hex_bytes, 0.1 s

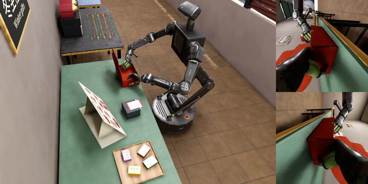R -111 1159 1573, -67 64 -36, 41 -8 -91, 9, tips 13 34 124, 21 57 124, 4 58 125, -13 56 121, -27 57 109. L -39 1160 1357, -75 65 -9, 21 12 -97, 15, tips 14 -31 124, 21 -60 125, 4 -60 124, -12 -59 122, -27 -60 109. Base. Camera 1198, 2 68 73, 100 -3 0

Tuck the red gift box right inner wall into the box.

8287FB81A800800800FFF800800800800800800800800800800800800800800800800800800800800800D128008528068007AD8008007AD8078007A08008007A7806800800800
